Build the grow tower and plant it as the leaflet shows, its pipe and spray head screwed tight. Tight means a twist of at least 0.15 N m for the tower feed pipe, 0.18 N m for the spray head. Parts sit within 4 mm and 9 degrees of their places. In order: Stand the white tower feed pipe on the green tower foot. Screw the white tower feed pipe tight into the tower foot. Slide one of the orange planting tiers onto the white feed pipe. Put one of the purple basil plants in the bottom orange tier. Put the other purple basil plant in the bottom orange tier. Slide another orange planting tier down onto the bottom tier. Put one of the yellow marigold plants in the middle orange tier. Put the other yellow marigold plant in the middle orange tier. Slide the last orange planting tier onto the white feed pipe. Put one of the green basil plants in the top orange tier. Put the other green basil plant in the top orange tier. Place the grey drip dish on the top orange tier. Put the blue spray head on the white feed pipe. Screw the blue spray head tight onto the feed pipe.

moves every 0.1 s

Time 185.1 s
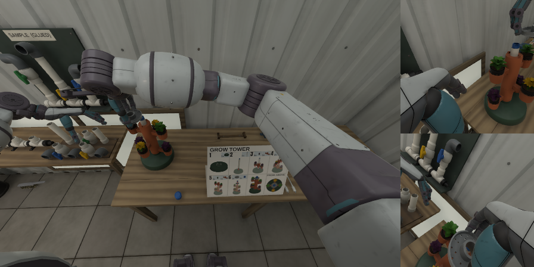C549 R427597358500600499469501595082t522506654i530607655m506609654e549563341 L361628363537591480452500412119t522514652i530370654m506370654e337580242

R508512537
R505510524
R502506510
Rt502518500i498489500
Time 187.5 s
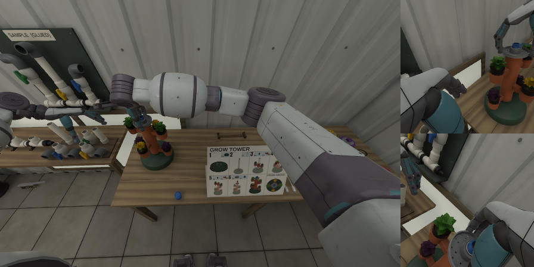C549 R428616369499600500471500596082t522506654i529607655m506609654e553572339 L361628363537591480452500412119t522514652i530370654m506370654e337580242

R500500500t500513500i500492500m501495500
R500499500t500504500i500498500m500498500
Rt500499500i500501500m499500500
R500499500m500501500
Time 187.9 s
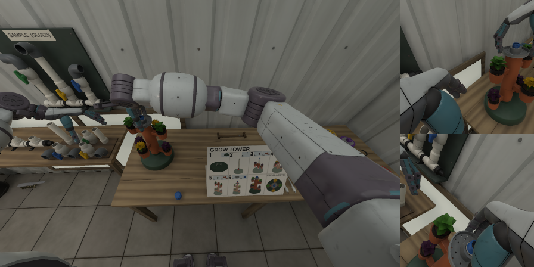C549 R428616369499600500471500596084t522505653i529608655m505609655e553572339 L361628363537591480452500412119t522514652i530370654m506370654e337580242

R500499500i500501500
R500498500t500499500i500501500m501501500
R501493499t500498500i500503500m500503500
R502485498500498500500t500493500i500509500m500508500
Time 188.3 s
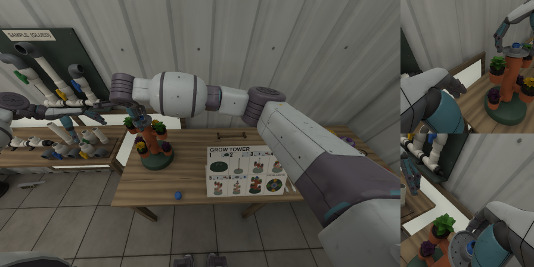C549 R429615369500600500471500596088t522503653i529610655m506611655e553572339 L361628363537591480452500412119t522514652i530370654m506370654e337580242

R504474495500494500500t500490500i500512500m500510500
R508465490500491500500t500502500i500499500m500497500e514480504
R515461482500487500500t500510500i500489500m500490500e523478504
R522462474500485500500i500489500m500489500e531481502
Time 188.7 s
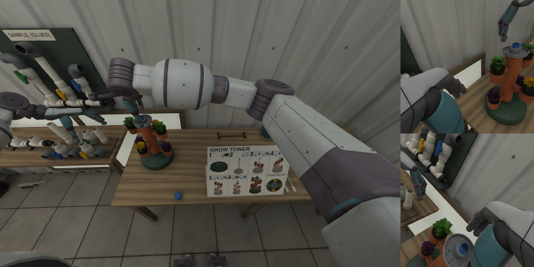C549 R432602365500600501460499592090t522502654i529613655m506612655e558565340 L361628363537591480452500412119t522514652i530370654m506370654e337580242

R528470466499483500500t500508500i500492500m500491500e537489500
R532480461499482500500t500509500i500492500m500490500e541495497
R533500459499481500500t500510500i500490500m500489500e544506493
R533517459499481500500t500509500i500491500m500495500e544515490
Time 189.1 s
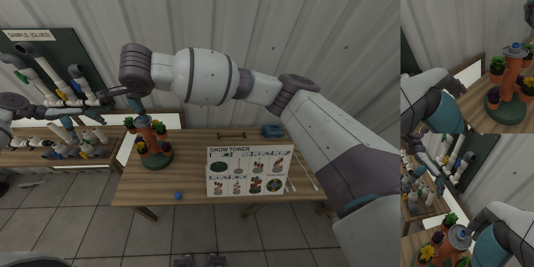C549 R443594350499600501439499579067t522513654i529601655m506599655e574563339 L361628363537591480453500412119t522514652i530370654m506370654e337580242

R532530461499482499500t500508500i500496500m500496500e543521487
R531535463498483499500t500502500i500497500e541522485
R529536463498484500500t500503500e540521483
R529538463498484500500t500502499i500496499m500498499
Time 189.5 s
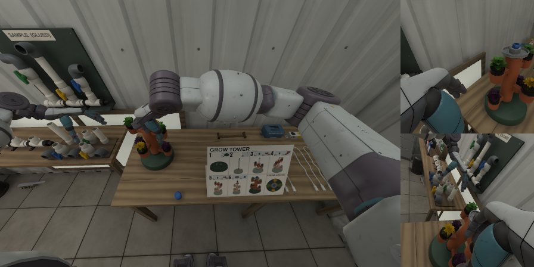C549 R455606335499600501422499563056t522519654i529596655m506596655e590571333 L361628363537591480453500412119t522514652i530370654m506370654e337580242

R528540465499483500500t500501500i500499500m500499500
R526541468499483500500
R522547473499483500500
R518551477499484499500e526519480
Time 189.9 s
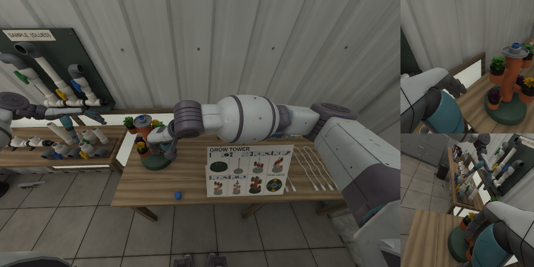C549 R466623322499600500410499543054t522520654i529595655m506595655e604580325 L361628363537591480453500412119t522514652i530370654m506370654e336580242

R515554482499484499500e521518482
R513554485499486500500e518518483
R512557485499490500500e515524482
R512555485500495500500e512525481
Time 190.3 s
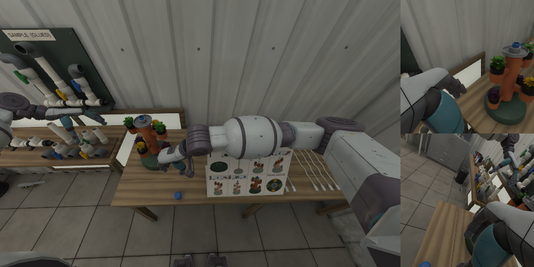C549 R471644315500600499403500525054t522520654i529595655m506595655e612588318 L361629363537591480452500412119t522514652i530370654m506370654e337580242

R512555485500498500500
R512555485
R511554486
R510549487
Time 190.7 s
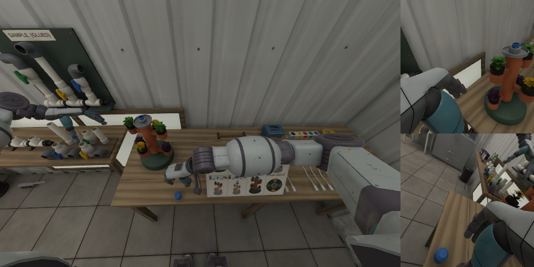C549 R476666309500600499403500523054t522520654i529595655m506595655e615599309 L361628363537591480452500412119t522514652i530370654m506370654e337580242

R508537490
R506524493e504508491
R503511497e502501497
R501504499e501500500
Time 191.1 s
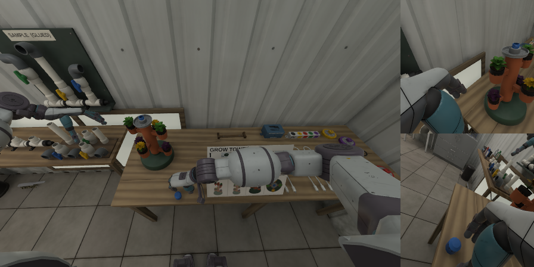C549 R478677307500600500403500523054t522520654i529595655m506595655e617604304 L361628364537591480452500412119t522514652i530370654m506370654e337580242

Re500501500
hold
hold
hold
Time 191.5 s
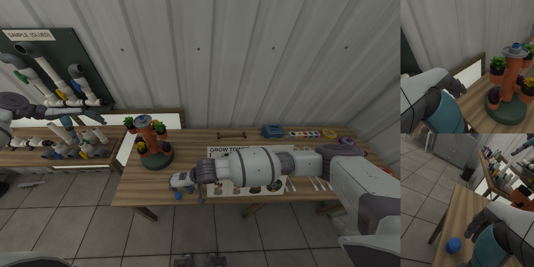C549 R478677306500600500403500523054t522520654i529595655m506595655e617604304 L361628363537591480452500412119t522514652i530370654m506370654e337580242

R497505498
R492510497
R485517493
R481522492t500502500i500497500m500498500
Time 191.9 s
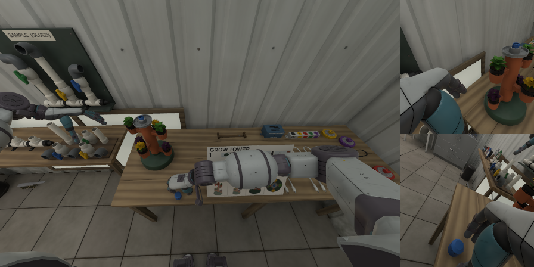C549 R475681305500600499403500523054t522520654i529595655m506595655e614607304 L361628363537591480452500412119t522514652i530370654m506370654e336580242

R484527492500499500500t500506500i500494500m500494500
R491527496t500509500i500491500m500491500
R497520499t500510500i500490500m500490500
R501513500t500511500i500494500m500494500
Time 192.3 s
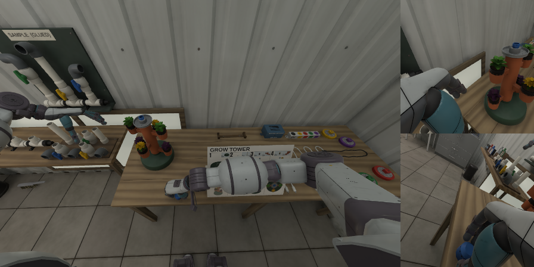C549 R471691303500600499403500523036t522529654i529585655m506586655e609614302 L361628363537591480452500412119t522514652i530370654m506370654e337580242

R501505500t499504500i500494500m500494500
Rt500502499i500497499m500498499
Rt500507497i500493498m500496498
Rt501515496i500491497m500496498
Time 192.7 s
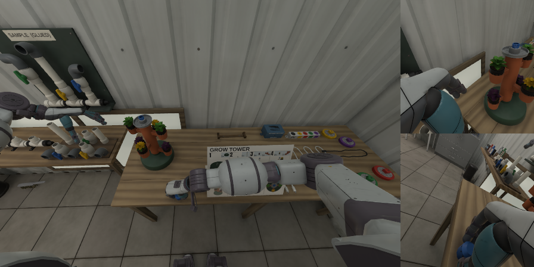C549 R471692303500600499403500523031t522531653i529581654m506583654e609614302 L361628363537591480452500412119t522514652i530370654m506370654e337580242

Rt501517496i500491497m500495498
R500499500i500490497
R500494500i500490498
R500487500
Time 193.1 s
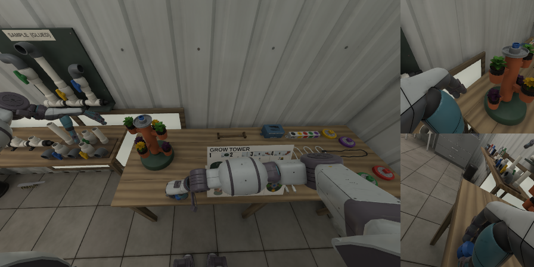C549 R471691303500600499403500523029t521532653i530581654m506582654e609614302 L361628363537591480452500412119t522514652i530370654m506370654e337580242

R500477501e502489508
R500472500e502486509
R500475501e502488508
R500483499e501493505
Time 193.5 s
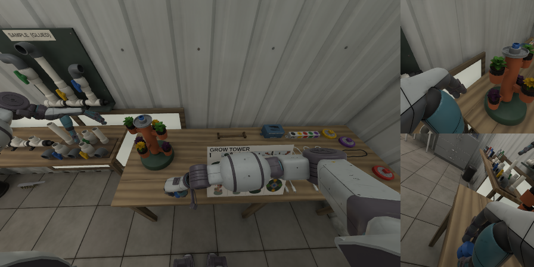C549 R471682303500600499403500523029t521532653i530581655m506582654e610610305 L361628364537591480452500412119t522514652i530370654m506370654e337580242

R500492500
hold
hold
hold
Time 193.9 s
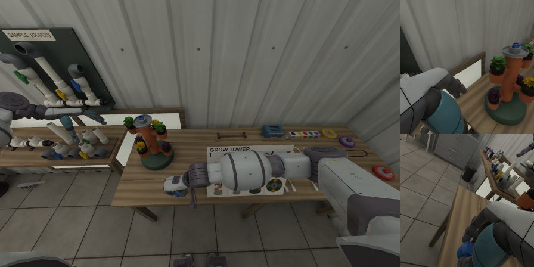C549 R471680303500600499403500523029t521532653i530581655m506582654e610609305 L361628363537591480452500412119t522514652i530370654m506370654e337580242

R498494503
R495486507500499500500t503516496
R491473514500497500500
R488463519500494500500
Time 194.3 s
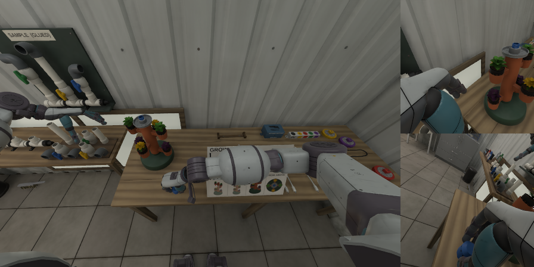C549 R469673307500600500402500520029t522532653i530581655m506582654e609606309 L361628363537591480452500412119t522514652i530370654m506370654e336580242

R486455523500491500500e487461532
R485453524500489500500
R484451526499488500500
R483452526499488500500
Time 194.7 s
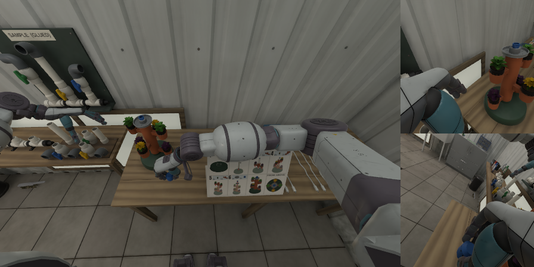C549 R463654316500600499400500505029t522532653i530581655m506582654e604590321 L361629363537591480452500412119t522514652i530370654m506370654e337580242

R482452527500489500500
R483453527500489500500
R482454528499489500500
R482454530499489500500e478467518
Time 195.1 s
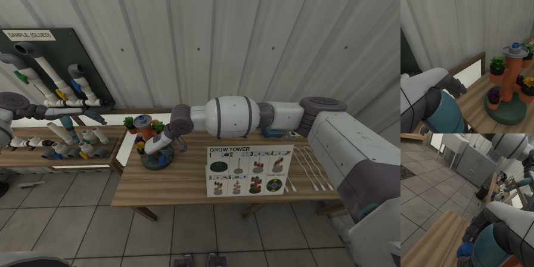C549 R456635327500600499401500489029t522532653i530581655m506582654e596576330 L361628363537591480452500412119t522514652i530370654m506370654e337580242

R481455530500489500500e476470516
R482455530500489500500e476474514
R481455529500489500500e474478512
R482455529500488500500e472480511
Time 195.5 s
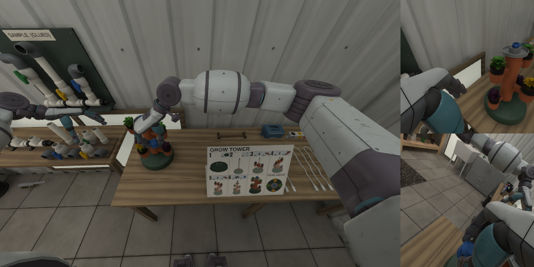C549 R448617339500600499403500474029t522532653i530581655m506582654e586565336 L361628363537591480452500412119t522514652i530370654m506370654e337580242

R481455530500488500500e470481510
R481458531500489500500e467482510
R478465535500489500500e461485509
R475472539500488500500e455488508
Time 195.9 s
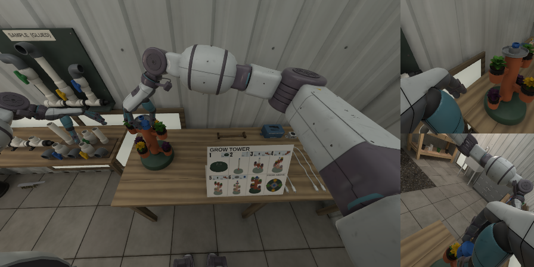C549 R440602353500600499409499458029t522532653i530581655m506582654e573558340 L361628363537591480452500412119t522514652i530370654m506370654e337581242

R473484541500489500500
R474496540501490499500
R480503532501494499500
R487503521501497500500
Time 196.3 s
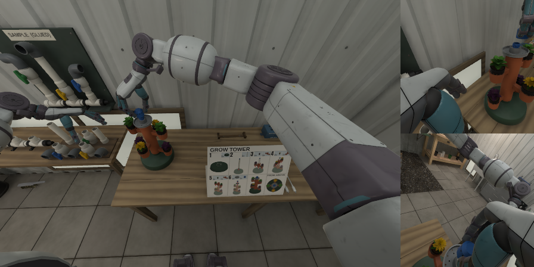C549 R431599367500600498415499448029t522532653i530581655m506582654e555557341 L361629363537591480452500412119t522514652i530370654m506370654e337580242

R495504510
Rt501516497i499489497m501495499
hold
hold
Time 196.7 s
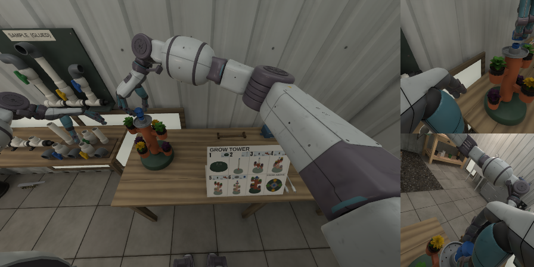C549 R430600369500600499415499448029t522532653i529581655m506582655e552557342 L361628364537591480452500412119t522514652i530370654m506370654e336580242

hold
hold
R499502500
R499504500
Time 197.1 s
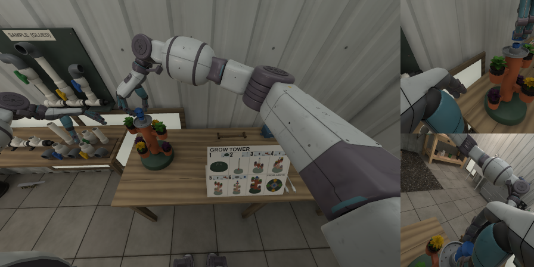C549 R430600368500600499415500448029t522532653i529581655m506582655e552557341 L361628363537591480452500412119t522514652i530370654m506370654e337580242

R499507500500500499500
R499508501
R499508501
R500509500e501501500
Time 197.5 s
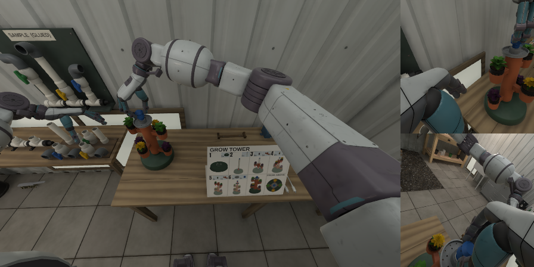C549 R430604369501600499415500448029t522532653i529581655m506582655e551559341 L361629363537591480452500412119t522514652i530370654m506370654e337580242

R501508500
R501506500
R500504500
R500503500
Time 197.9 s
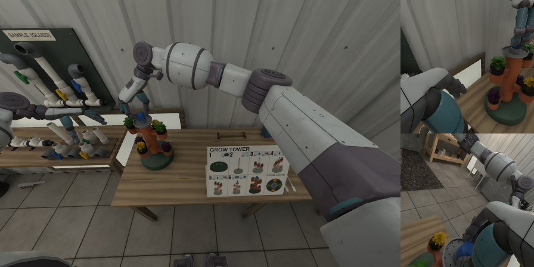C549 R430606369501600499415500448029t522532653i529581655m506582655e551559341 L361628363537591480452500412119t522514652i530370654m506370654e337580242

hold
R500501500
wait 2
R499501500500514500500
R499501500500528500500e527491501
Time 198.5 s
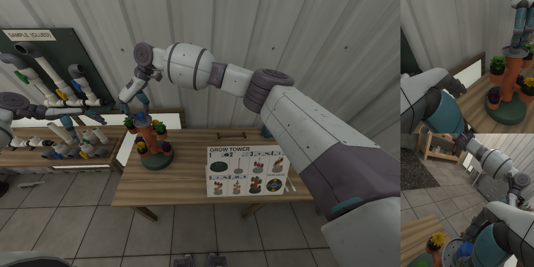C549 R430606369501600499409501458029t522532653i529581655m506582654e553559341 L361629363537591480452500412119t522514652i530370654m506370654e337581242

R500501500500536500500e533479502
R500500500501538500500
R499501501501539500500
R499501501501538501500
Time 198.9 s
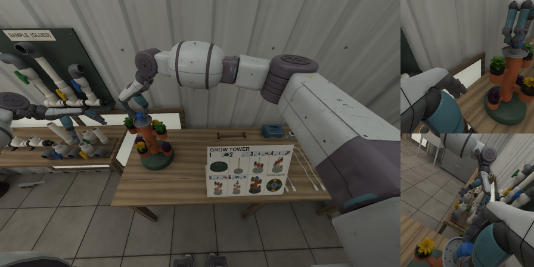C549 R429606369502600499400502508029t522532653i529581655m506582655e564550342 L361628363537591480452500412119t522514652i530370654m506370654e337581242

R499501501500537501500e511487500
R500501501500536501500e505508499
R500501501501538500500e498516500
R500501502501540499500
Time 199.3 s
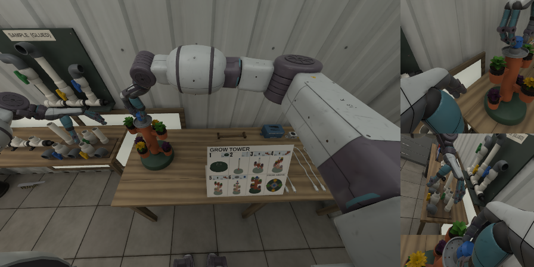C549 R429606369500600498417501556029t522532653i529581655m506582655e566550341 L361628363537591480452500412119t522514652i530370654m506370654e337580242

R500500502501543499500
R500500502501546499500
R500501501502551499500e462495501
R500501502501555499500
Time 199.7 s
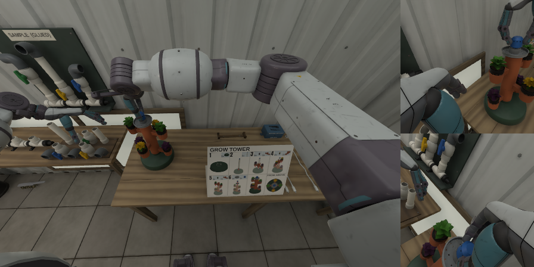C549 R429606369500600499468501595029t523532654i530581655m506582655e557550342 L361628363537591480452500412119t522514652i530370654m506370654e337580242

R501500502501558498500e444498497
R501501501501559498500e439500495
R501500501501559497500e437490492
R501501500500559498500e438479489
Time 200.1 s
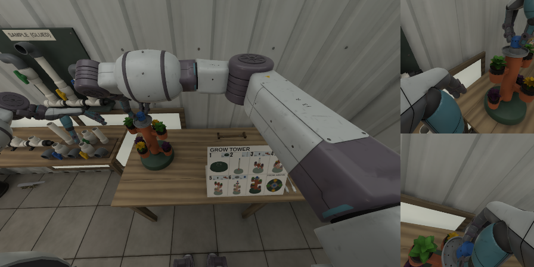C549 R429606370499600499547502588029t523532654i530581655m506582655e535549340 L361629363537591480452500412119t522514652i530370654m506370654e337580242

R502500500500559498500t500515496i500490497e441474486
R502500500500559498500e443467484
R502500499500559498500e446464481
R502499499501551498500e455468482
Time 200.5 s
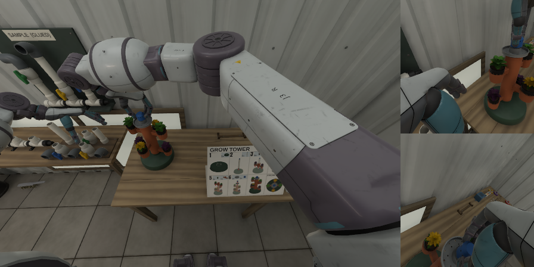C549 R430606370500600499597500526029t523531653i530581654m506582654e513537335 L361629363537591480452500412119t522514652i530370654m506370654e337581242

R501499499500538498500e469481485
R501499499500522499500
Re493497497
hold
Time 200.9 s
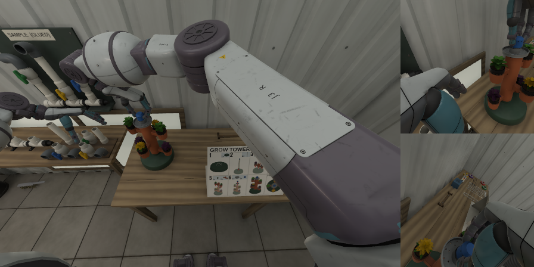C549 R430606370501600500600499498029t522531653i530581654m506582655e504532330 L361628363537591480452500412119t522514652i530370654m506370654e337580242

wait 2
Rt500508499i500495499m500498500
Rt500499500i500499500m500500499
Ri500501500m500501500
R500500499
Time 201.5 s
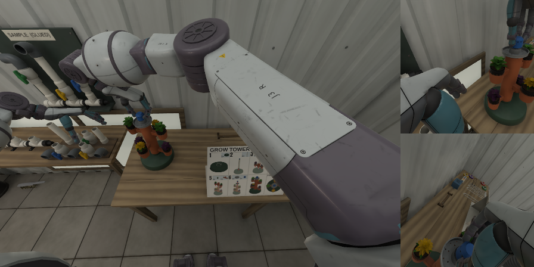C549 R430606370501600499600499499033t523529654i530582655m506583655e504531330 L361628363537591480452500412119t522514652i530370654m506370654e337580242

R500501499t499500500i500501500m500501500
R500503500500500501500t499499500i500502500m500502500
Rt499495500i500506500m500506500
R500502501501497501500t499492499i499510499m500508500e503505502
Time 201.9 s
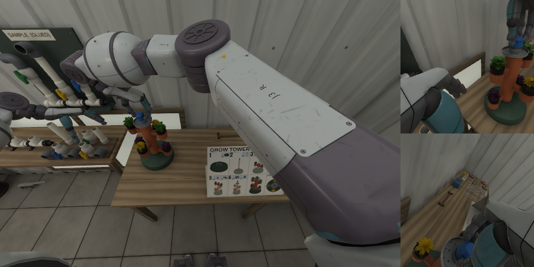C549 R430607370500600500600500499040t522526654i530586655m506587655e505532331 L361628363537591480452500412119t522514652i530370654m506370654e337580242

R500501500500486500500t499495500i499507500e510507505
R499501500500472500500t499499500e519507509
R499502499500456500500e531505513
R499499500501446500500t500502500e543504516
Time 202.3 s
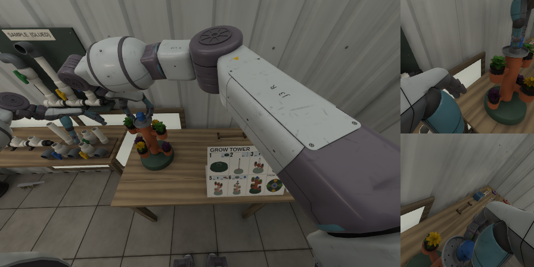C549 R430607370500600500591500542048t521523653i529592655m506592655e512535334 L361628363537591480452500412119t522514652i530370654m506370654e337580242

R500498500500441501500t500501500e552507517
R501501499500439501500e558512517
R501500500500439501500e562514514
R500500499500439501500
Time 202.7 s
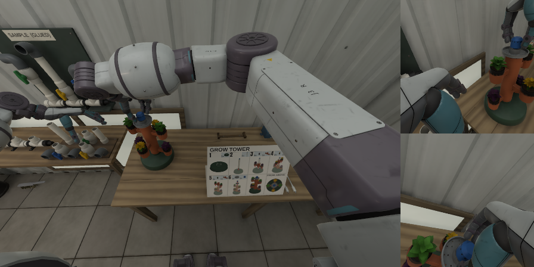C549 R429607370501600500530500596047t521524653i529592655m506592655e532538340 L361628364537591480453500412119t522514652i530370654m506370654e337580242

R500501499500440501500
R501500499500440501500e562499505
R501500499499444501500
R501500500499448502500e547503500
